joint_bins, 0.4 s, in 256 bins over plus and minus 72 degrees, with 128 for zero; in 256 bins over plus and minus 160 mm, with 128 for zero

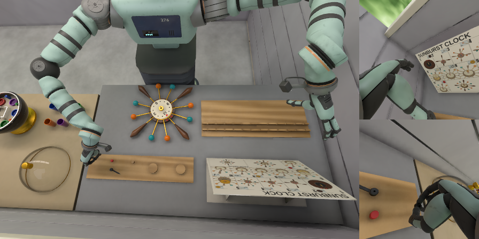R joints 80 56 -88 83 71 -81 127, 622 -304 787, 0 0 -100, 73 -68 0, 4, tips 14 27 90, 16 49 91, 6 37 53. L joints 139 98 -119 97 -124 86 -144, 531 478 1101, 0 0 -100, -80 -61 0, 81, tips 13 28 92, 18 -107 92, 4 -108 93. Torso joints 198. Base. Camera 731 146 1619, -35 -7 -93, -4 100 -6

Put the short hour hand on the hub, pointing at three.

132 137 126 169 122 120 133 0 128 128 128 128 128 128 128 128 128 128 128 128 128 128 128 128 255 128 128 128 128 128 128 128 128 128 128 128 128 128
